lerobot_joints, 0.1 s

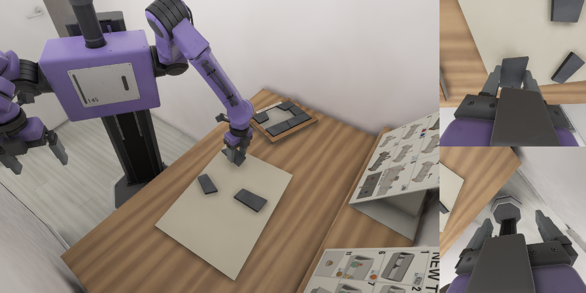R joints 159 26 37 105 -7 -90 68, 446 -156 1073, 0 0 -100, 0 -100 0, 94. L joints 143 -8 -33 124 57 -41 -33, 377 401 848, 1 0 -100, 35 -94 0, 50. Torso joints 685. Base. Camera 953 143 1564, -65 21 -73, 30 95 2
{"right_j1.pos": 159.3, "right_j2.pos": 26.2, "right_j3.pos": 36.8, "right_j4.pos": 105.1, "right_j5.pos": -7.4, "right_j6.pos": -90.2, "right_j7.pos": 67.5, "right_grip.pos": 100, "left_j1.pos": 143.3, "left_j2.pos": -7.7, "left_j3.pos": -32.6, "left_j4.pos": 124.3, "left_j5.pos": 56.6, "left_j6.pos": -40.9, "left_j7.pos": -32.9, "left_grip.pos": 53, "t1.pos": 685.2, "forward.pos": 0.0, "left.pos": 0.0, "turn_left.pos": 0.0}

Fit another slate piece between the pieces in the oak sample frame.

{"right_j1.pos": 159.3, "right_j2.pos": 26.3, "right_j3.pos": 36.8, "right_j4.pos": 105.2, "right_j5.pos": -7.6, "right_j6.pos": -90.1, "right_j7.pos": 67.5, "right_grip.pos": 100, "left_j1.pos": 143.4, "left_j2.pos": -3.2, "left_j3.pos": -43.6, "left_j4.pos": 126.6, "left_j5.pos": 58.4, "left_j6.pos": -43.0, "left_j7.pos": -29.0, "left_grip.pos": 42, "t1.pos": 685.5, "forward.pos": 0.0, "left.pos": 0.0, "turn_left.pos": 0.0}
